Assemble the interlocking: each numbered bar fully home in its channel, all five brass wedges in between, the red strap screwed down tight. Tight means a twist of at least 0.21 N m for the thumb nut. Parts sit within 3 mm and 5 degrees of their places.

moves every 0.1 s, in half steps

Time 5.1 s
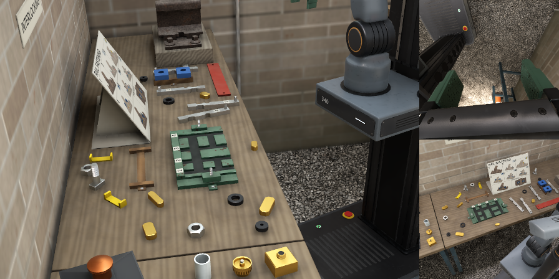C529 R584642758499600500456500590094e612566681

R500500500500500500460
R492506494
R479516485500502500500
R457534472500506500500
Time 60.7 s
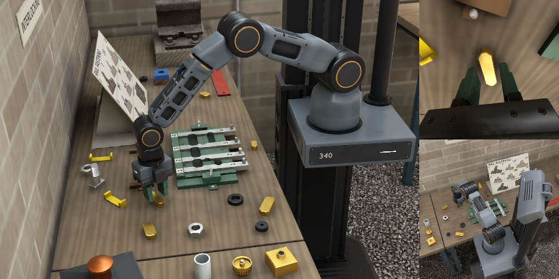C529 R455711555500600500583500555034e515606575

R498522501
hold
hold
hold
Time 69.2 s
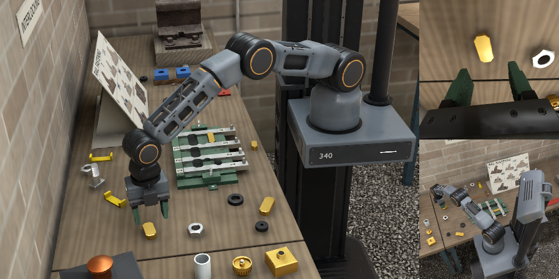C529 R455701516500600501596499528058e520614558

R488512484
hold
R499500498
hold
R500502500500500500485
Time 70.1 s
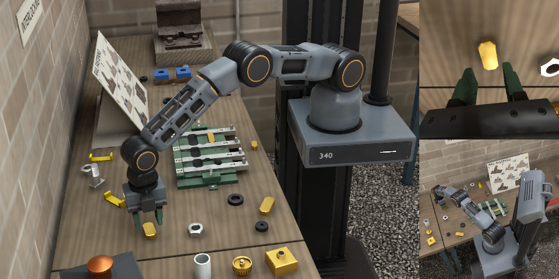C529 R454707518500600500596500529043e518618558

R497536521500498500500
R499532512
R499526503
R501522502
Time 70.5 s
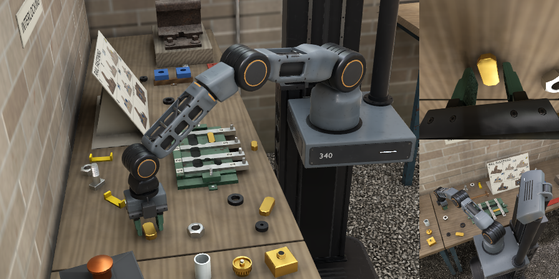C529 R453713521500600500595500530043e517621559

hold
R500504500
hold
R500500500500500500460
R500498500500500500460
R500498500500500500460
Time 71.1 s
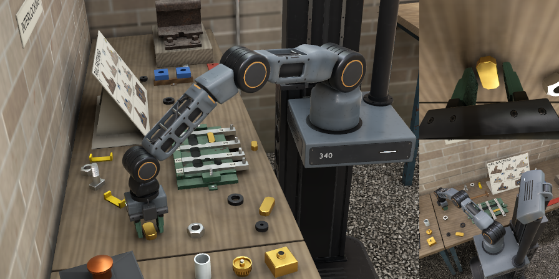C529 R453714521500600500595500530043e516622559

hold
R500500500500500500464
hold
hold
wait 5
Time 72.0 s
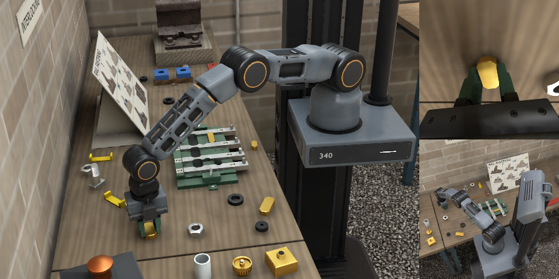C529 R453714521500600500595500530028e516622559

R500480500
R500456500
R503418496
R515398495500498500500
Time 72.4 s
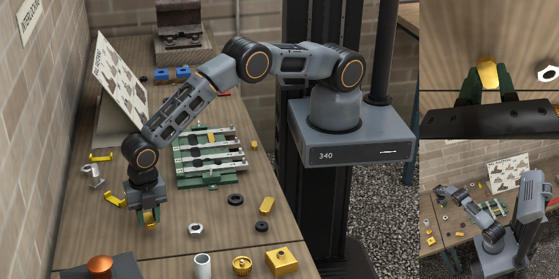C529 R454703521500600500595500530028e518617559

R549404478500494500500
R587430463500490500500
R601462456502490499500
R591478459500490500500
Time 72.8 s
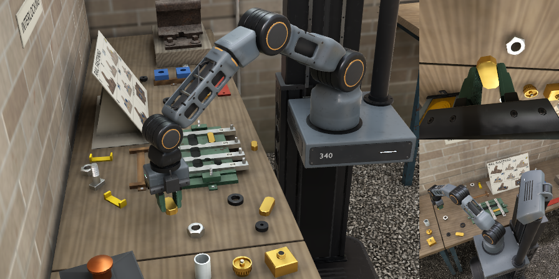C529 R468691514500600500594500535028e528599558

R568490471
R545492482500496500500
R521496492
hold
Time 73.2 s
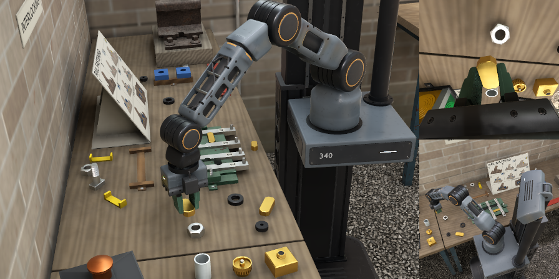C529 R479689510500600500592500539028e534594556

hold
hold
B494500495
B482500486
B469501475
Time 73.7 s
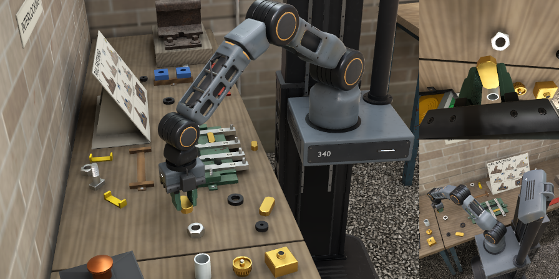C529 R476689517500600500593500537028e533594560

B457501465
R497498504 B448502457
R499498503 B441503453
B436503448
